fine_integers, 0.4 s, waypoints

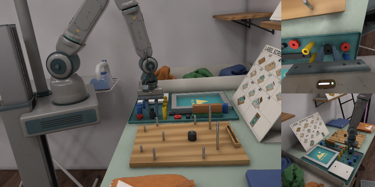R 402 -90 829, 0 0 -100, -93 37 0, 27. Base. Camera 148 -1045 1256, 20 93 -32, 96 -25 -10
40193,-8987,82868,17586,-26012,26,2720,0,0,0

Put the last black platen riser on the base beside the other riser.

40160,-9126,84247,17585,-26013,22,0,0,0,0
